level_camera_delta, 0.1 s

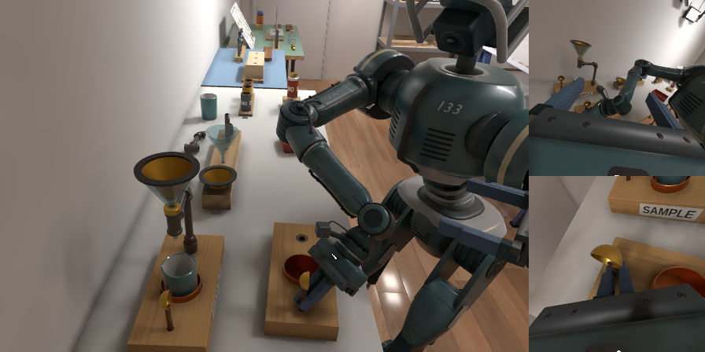R 93 604 515, -64 70 -33, -45 0 89, 9. L 293 324 453, -76 7 64, 64 -6 76, 110. Base. Camera 669, 2 53 85, 100 -3 0

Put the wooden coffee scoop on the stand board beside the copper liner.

R501500501500499500492 L500500500 B500500500
